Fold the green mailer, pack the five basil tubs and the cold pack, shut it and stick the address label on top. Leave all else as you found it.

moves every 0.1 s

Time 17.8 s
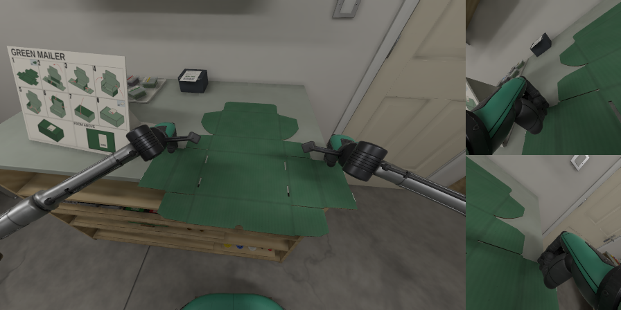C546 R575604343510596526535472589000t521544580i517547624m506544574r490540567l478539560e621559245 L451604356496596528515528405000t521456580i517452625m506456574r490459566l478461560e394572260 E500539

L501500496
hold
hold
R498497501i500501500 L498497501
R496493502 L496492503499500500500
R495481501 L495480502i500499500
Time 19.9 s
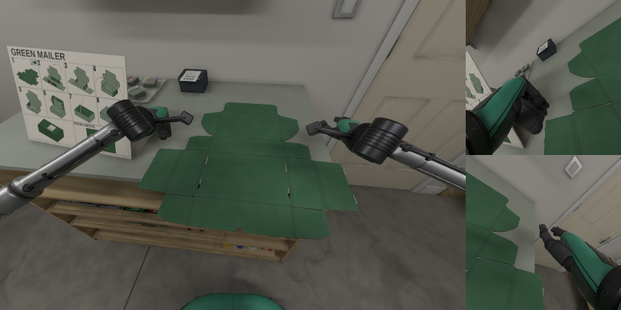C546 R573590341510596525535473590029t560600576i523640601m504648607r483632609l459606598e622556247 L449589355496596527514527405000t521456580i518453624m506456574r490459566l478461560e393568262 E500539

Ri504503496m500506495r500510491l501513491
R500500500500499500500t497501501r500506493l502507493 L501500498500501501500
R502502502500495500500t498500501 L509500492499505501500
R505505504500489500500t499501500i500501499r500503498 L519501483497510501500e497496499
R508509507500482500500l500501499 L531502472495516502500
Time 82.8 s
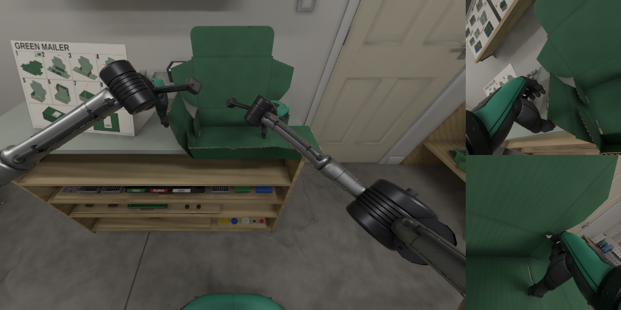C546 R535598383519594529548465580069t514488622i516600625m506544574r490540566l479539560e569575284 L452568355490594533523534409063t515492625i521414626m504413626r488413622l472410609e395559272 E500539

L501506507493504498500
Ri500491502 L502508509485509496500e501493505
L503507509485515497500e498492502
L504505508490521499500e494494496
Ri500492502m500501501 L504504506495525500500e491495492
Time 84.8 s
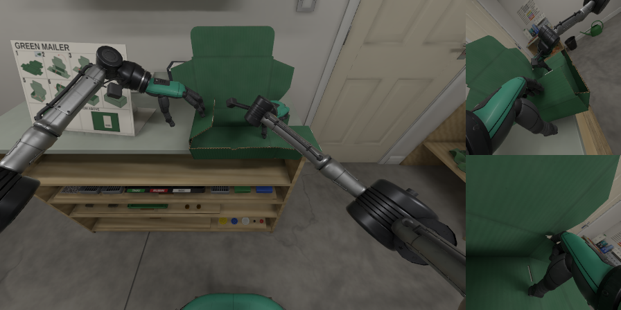C546 R535598383519594529548465580069t513488622i515600625m507544574r490540566l479539560e569575284 L465579362523597505404523482086t515503625i521401626m504404626r488403622l472404606e408559283 E500539

L510527505496508520500t500507499i501491497m500493499r500493500l499493497
L503528504496504525500t500507499m501488500r500493500l500494497
Rm499500501 L497528503496502529500i499499500m501486501
Ri500492502 L494525503495501531500m502487501
L492528503494500533500m501493503
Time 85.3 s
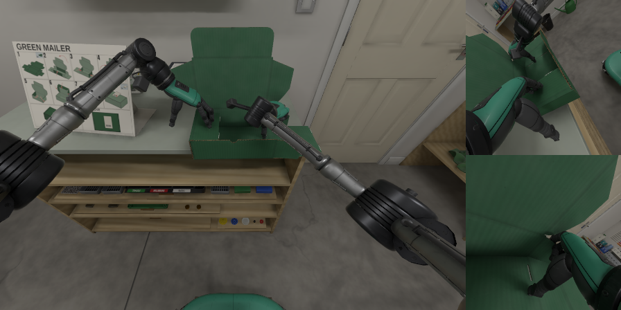C546 R535598384519594530548465580068t515489622i517599625m506543574r490540566l479539560e569575285 L466583364488599501401488489096t515512623i521392623m504391621r487394622l472396602e416552292 E500539

R502522505 L493535504493499534500i500502501
R500506507499500500500i499491502 L500506508499500500500t500497501i500507503m502502506r500503500l500502501
R500506508m500501502 L497508508499500494500i500508503m501504507
Rt500500501i498492502 Lm501502504
Rt498497501 Li500501500m500505502
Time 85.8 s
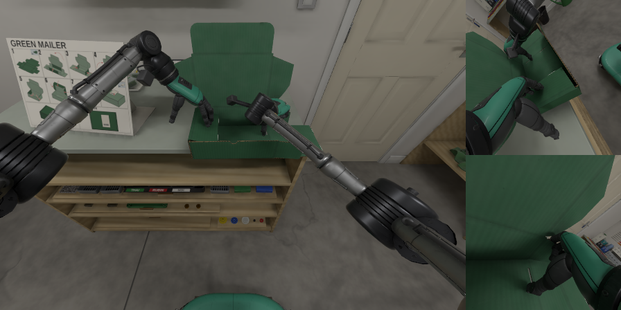C547 R535597383519594530549465580065t518491623i516599625m506543574r490540566l479539560e570574282 L466583363483599501402483490096t515510624i521398626m505392627r488396622l473400605e418550290 E500539

Rt497497500 Lm499504501
Rt497497499 Li500498499
Rm500502501 Lm500504500
Lm500505500
Li500496499m500506500
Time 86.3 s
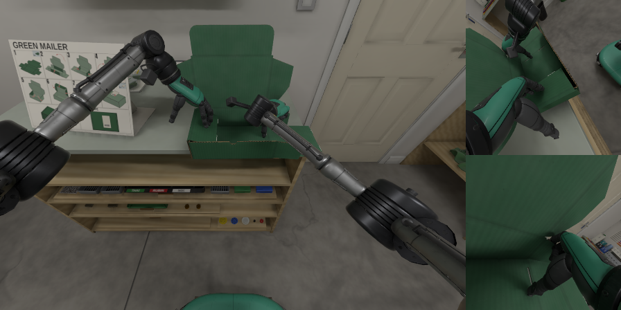C546 R535597383519593530549464580069t515487622i515599625m506543574r490540566l479539560e569575283 L466583364480598501403480490096t515509624i521401626m505394627r488397622l473400605e419549291 E500539

Rm500502502 Lm499506499
Lm499506499
hold
Rt501501500i500493501 Lm500504499
hold
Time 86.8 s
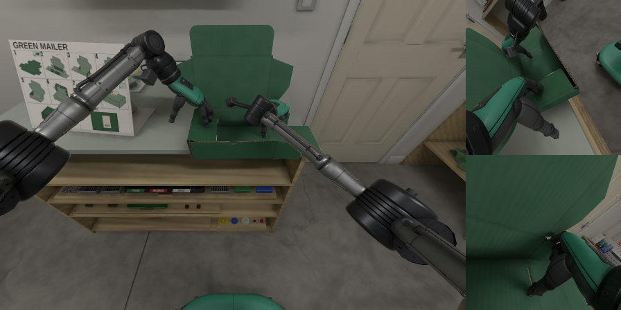C546 R535597383519593530549464580068t515488622i515598626m506544574r490540566l479539560e569575283 L466583364479598501403480489096t515509624i521398625m504398625r488397622l472400605e419549291 E500539

Rm500502503 Lm500503500
Rt501502500
Rt502503501i501494502 Lm500502501
Rt502504502 Lm500501501
Rt502505502m500501501
Rt501503501
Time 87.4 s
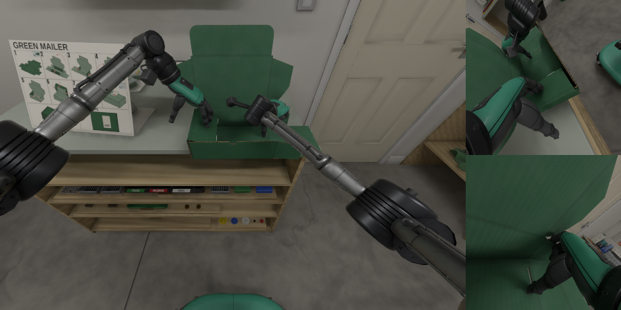C546 R535597383519593530549464580066t516491624i516600625m506544575r490540566l479539560e569575283 L466583364479598501403480489096t515509624i521398625m504399625r488397622l472400605e419549291 E500539

Rt500501500 L500502501
Rt499497499 Lm500500501
Rt499496499
Rt499496499
Rt499496499m499501501 Lm500499500
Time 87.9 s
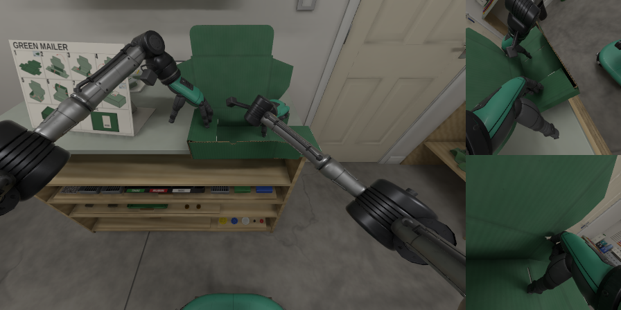C546 R535597383519593531549464580067t516490623i516599626m506544575r490540566l479539560e569575283 L466583364479598501403480489096t515509624i521398625m504399626r488397622l472400604e419549291 E500539

hold
Rt499497499
Ri499492501 Lm500499500
Rt499498499 Lm500498500
Ri498493501
Rt499499499
Rt499500499
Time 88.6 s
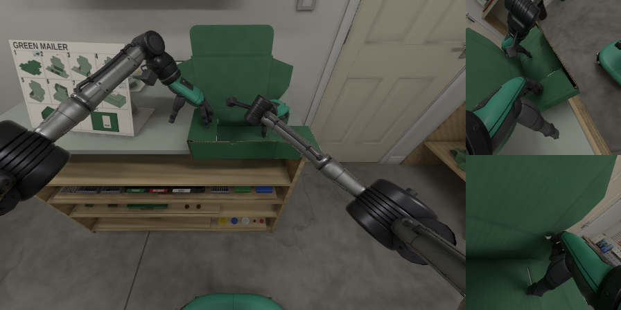C546 R535597383519593530549464580068t515488622i516597626m506544575r490540566l479539560e569575283 L466583364479598501403480489096t515509624i521398625m504397626r488397622l472400604e419549291 E500539

Rt499501500m500501500
Rt501503501 Lm500499499
Rt501504501
Rt501505501
Lm500499500
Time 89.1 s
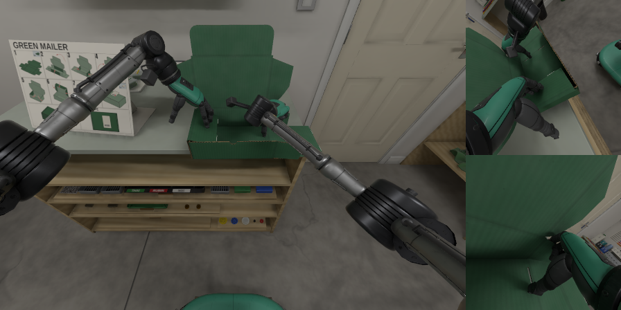C546 R535597383519593530549464580064t516492623i515597626m506544574r490540566l479539560e569575283 L466583364479598501403480489096t515509624i521398625m504397625r488397622l472400604e419549291 E500539

Rt500499501
Rt499496500
Lm500500501
Rt499493498
hold
R500508500t499493498
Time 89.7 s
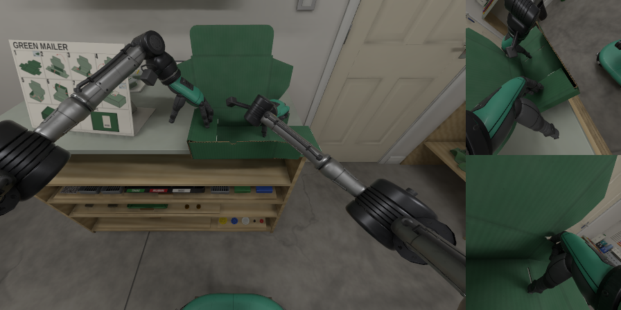C546 R535597383519593530549464580065t515490623i515597626m506544574r490540566l479539560e569575283 L466583364480598501403480489096t515509624i521398625m504397625r488397622l472399604e419550291 E500539

R500510500
R500513500t500494497
R500516499m500500501
R500518499
R501519499t501496499
R501519500t502497500m500501501 Lm501501500
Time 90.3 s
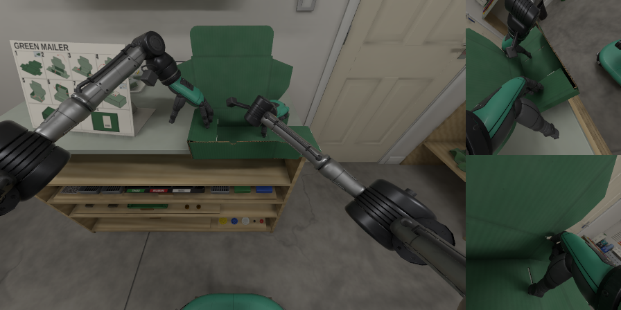C546 R534598384518593531549464580066t514490622i515598625m506543574r490540566l479539560e569575284 L466583364479598501403480489096t515509624i521398625m504396625r488397622l472399604e419550292 E500539

R501520500t502498500
Rt502499500
hold
Rt503500501i500493502
hold
Rt504500500i501492502 Lm501502501
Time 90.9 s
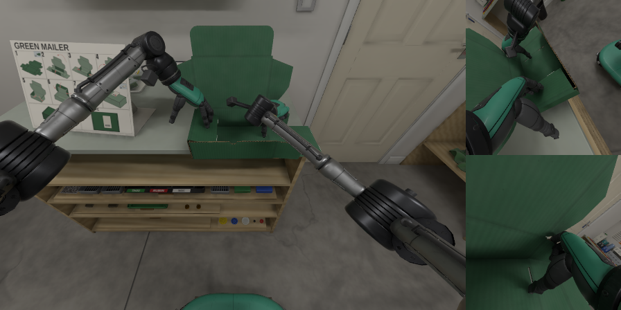C546 R534598384517594530549465580065t514492624i515600625m506544574r490540566l479539560e569575284 L466583364479598501403480489096t515509624i521398625m504396625r488397622l472399604e419550292 E500539

R501521500t504500499i501491502m499501501
L500503502499500499500t500503499i500497499m501498501r500497500l500496498
L500506500499500497500m501497500
Rt505500501 L500510498499500495500i500497499
Rt504500501 L500514497499500492500m500498500
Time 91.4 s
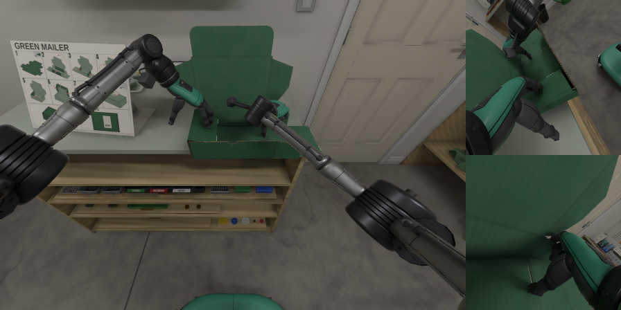C546 R534598384517594530549465580065t515491623i516599625m506544575r490540566l479539560e569575284 L466584363484599500402484489096t515512623i521395624m504394626r487394622l472396602e417552291 E500539

L500516497m500499500
Rt504500500 L500516498498499502500
L501514500497499509500
Ri499492502 L501511502497500515500
L499509503497500517500m500502500
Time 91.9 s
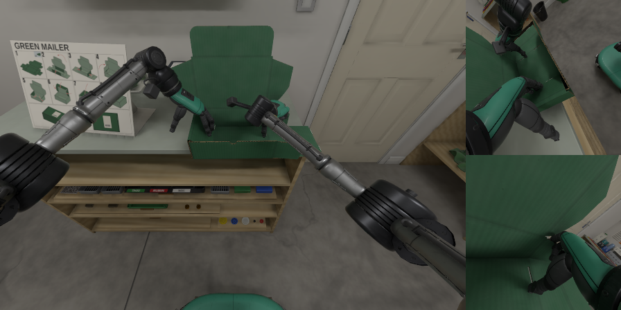C546 R534598384517594530549465580065t515492623i516600625m506544575r490540566l479539560e569575284 L466590361478598498403478489096t515512623i521394624m504392625r487393622l472396602e417553291 E500539

L499506503498500515500
L498505503498500510500
Lm500502501
hold
Rm501500500
